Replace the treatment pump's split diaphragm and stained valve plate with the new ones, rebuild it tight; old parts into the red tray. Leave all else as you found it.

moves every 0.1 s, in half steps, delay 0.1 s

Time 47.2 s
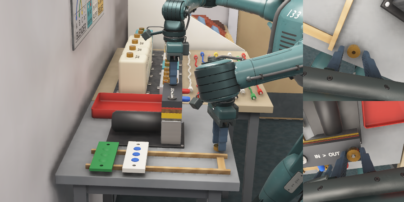C521 R518622614500600500488500599029e549563683 L550654573500600500481500598042e535583501

R500500502500398500500 L498444498500524500500
R500500502500396500500 L498452494500532500500
R500500502500396500500 L496456490500536500500
R500500502500396500500e502498504 L495456486500538498500
R500500502498396500500 L495458482500538498500
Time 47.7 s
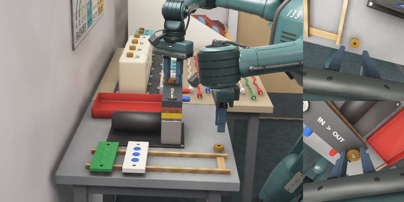C521 R518622614500600500411500546029e549565683 L550640571499600500505500600039e535574498

R500500502500398500500 L493458480500536500500
R500500502500398502500 L491460476500536500500
R500500502500396502500 L491462474500538500500
R500500502500396500500 L493464472500538500500
R500500502500398500500e500500500 L493464472500536500500
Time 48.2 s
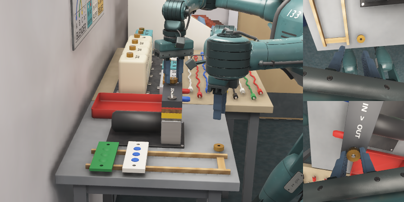C521 R518622614500600500412500452029e549566683 L548628565500600500539500592039e539567490

R500500502500398500500 L491466470500536500500
R500500502500396502500 L489468471500538500500
R500500502500396502500 L488468469498538500500
R500500502500398500500 L490468468500538500500
R500500502500398500500e500496498 L490472466500538500500
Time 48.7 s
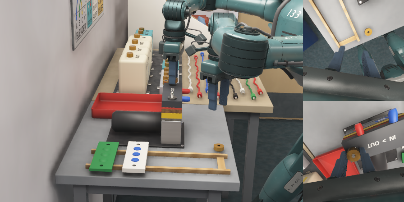C521 R518622614500600500490500400029e549567683 L545619557500600500569500572039e545564481

R500500502500396500500 L488472467500536502500e527490471
R500500502500396500500 L488474467500534500500e527488473
R500500502500404500500 L491478472500530500500
R500500502500440500500 L495488484
R500500502500478500500 L498496494498506500500
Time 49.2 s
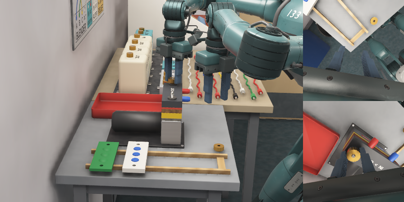C521 R518622614500600500575500434029e549567683 L542612548500600501589500546039e552561473

L500500500
L500502502500500500500
R500500502500502500510 L500502502500500500500
R500500502500502500507 L500500500500512500500
R500500500500510500500 L500500500500526500500
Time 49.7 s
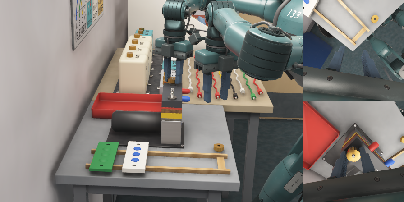C521 R518622614500600500581500442031e549567683 L542611547500600500590500544039e552561473

R500500498500548500500 L500500500500534500500
R500500498500588500500 L500500500500534500500
R500500500500606500500 L500500500500534500500
R500500500500608500500 L500500500500534500500
R500500500500610498500 L500500500500532500500
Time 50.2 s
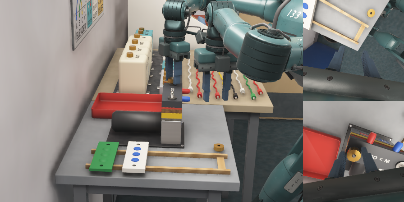C521 R518622615500600500539500408036e549567683 L542611547500600500599500516039e552563473

R500500500500612498500e500490498 L500500500500530500500
R500500500500610500500 L500500500500518500500
R500498500500610502500 L500500500500506500500
R500500500500610500500
R500500500500610500500
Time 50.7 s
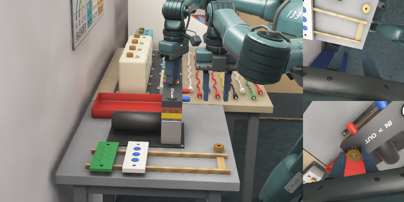C521 R518622615500600500440500420036e549566683 L542611547500600500600500495039e552563473

R500500500500612500500
R500500500500610500500
R500500500500610500500e500494500
R500500500500612500500
R500500500500610500500
